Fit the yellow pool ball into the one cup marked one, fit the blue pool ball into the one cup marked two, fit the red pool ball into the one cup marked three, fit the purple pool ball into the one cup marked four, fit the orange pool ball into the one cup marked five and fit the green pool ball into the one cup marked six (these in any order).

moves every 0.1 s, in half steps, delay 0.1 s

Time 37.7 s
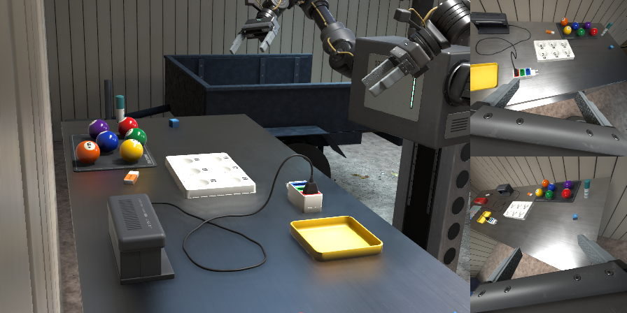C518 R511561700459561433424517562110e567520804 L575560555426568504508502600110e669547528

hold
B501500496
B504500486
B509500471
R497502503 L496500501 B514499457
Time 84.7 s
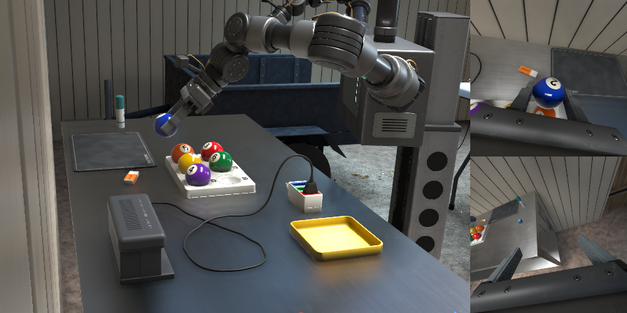C518 R516562761430561464467517593110e618520821 L464591574431572488483500598056e554534542

L594500434500484497500e571512450
L594504434500486497500e572518452
L596508435500486497500e575524455
L596510435500486497500e578520460
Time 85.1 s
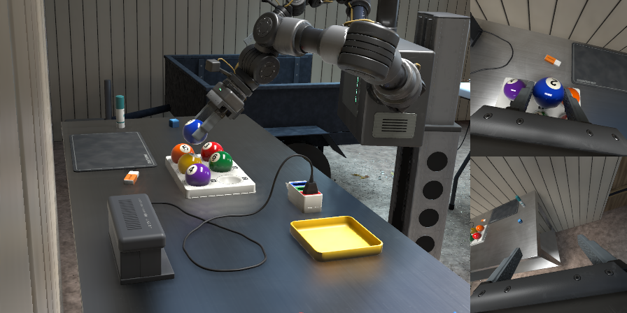C518 R516561761430561464467517593110e618520821 L482591561434573482473499596056e568537532

L587514441500486497500e572522466
L574516450500488497500e560526471
L552516465500492497500
L530512480500494497500
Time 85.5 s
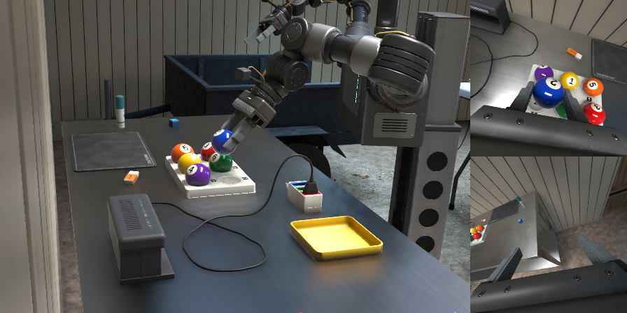C518 R516561761430561464467517593110e618520821 L498594550436574477465500594056e582542525

L512506492
L504502499
hold
hold
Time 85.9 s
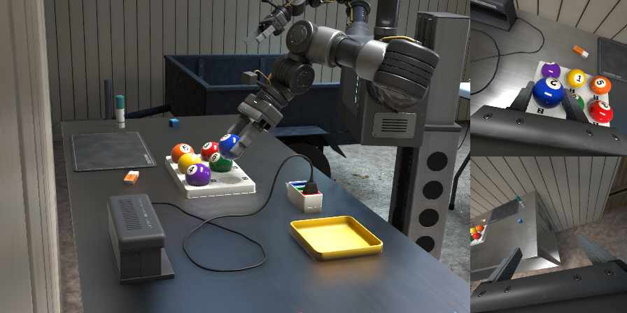C518 R516561761430561464467517593110e618520821 L500595549438574475463500593056e585544523

hold
L500526500
L499554501
L500568500
L500562500
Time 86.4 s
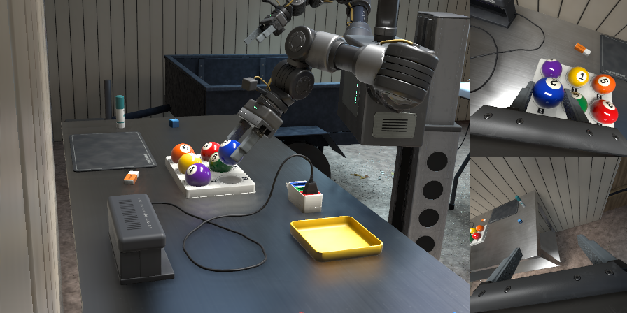C518 R516561761430561464467517593110e618520821 L500602549438574475463500593056e584548523

L501546499
L501530501
L501512501
hold
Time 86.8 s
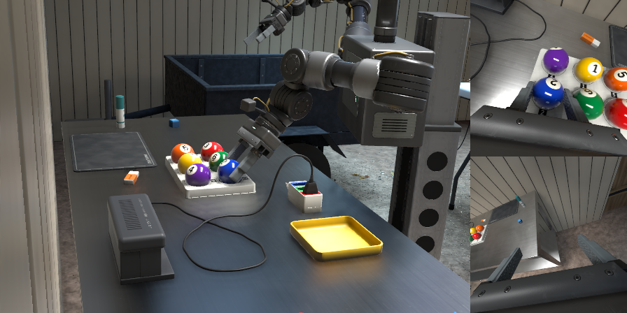C518 R516561761430561464467517593110e618520821 L500610549438574475463500593056e584551522

hold
L500500500500500500514
L500500500500500500509
hold
hold
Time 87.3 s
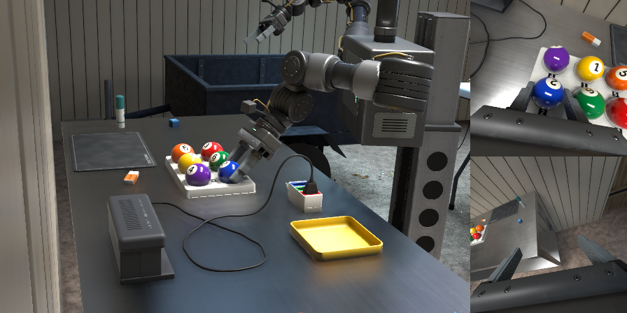C518 R516561761430561464467517593110e618520821 L500611549438574476463500593063e584551522

L501496501
L506478503
L512454508e507474504
L515428516e505458509
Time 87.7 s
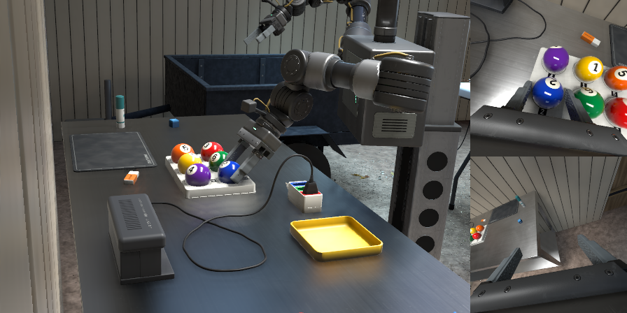C518 R516561761430561464467517593110e618520821 L501608549438574476463500593065e585549522

L515412525e499444514
L509406533e493424525
L501410543e487412534
L491414552e480408543
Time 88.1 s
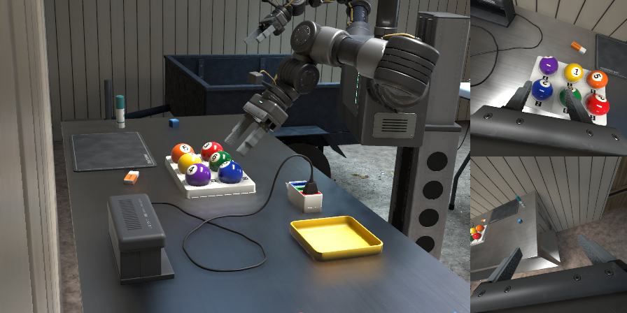C518 R516561761429561464467517593110e618520821 L503594553437574476464500593065e584540525

L484422556e478406553
L480434554e481414553
L483452546
L489474526
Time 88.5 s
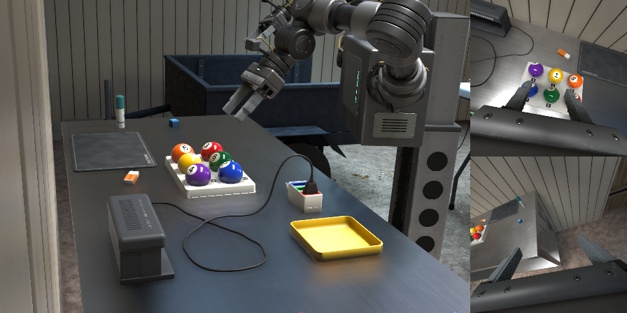C518 R516562761430561464467517593110e618520821 L501577565438574475463500593065e580519536

L495490510
hold
hold
hold
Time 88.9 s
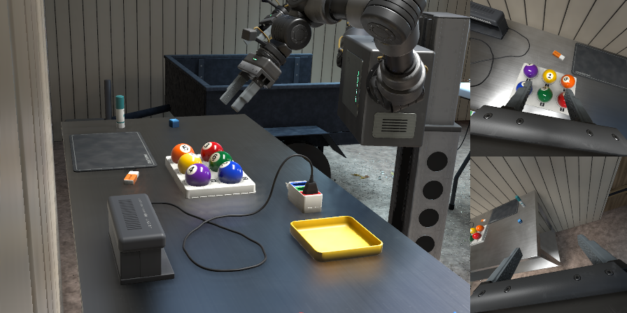C518 R516561761430561464467517593110e618520821 L500575567438574475463500593065e579518537

hold
hold
hold
hold
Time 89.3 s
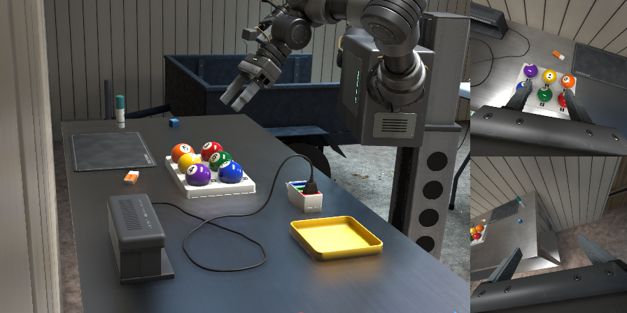C518 R516561761430561464467517593110e618520821 L500575567438574475463500593065e579518537

hold
hold
hold
hold
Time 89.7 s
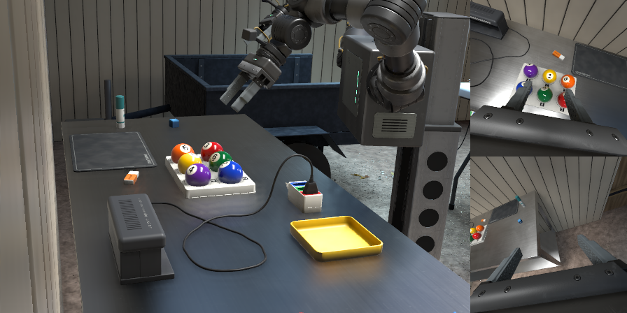C518 R516561761430561464467517593110e618520821 L500575567438574476463500593065e579518537

hold
hold
hold
hold
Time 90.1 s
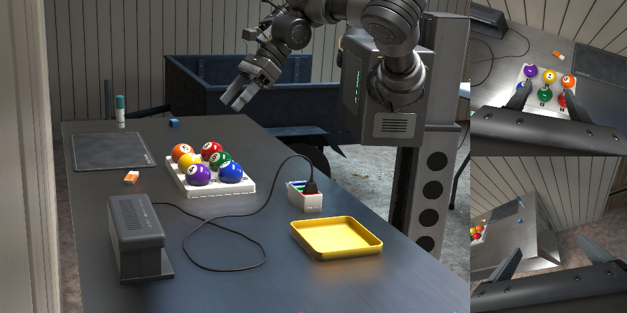C518 R516561761430561464467517593110e618520821 L500575567438574476463500593065e579518537

done
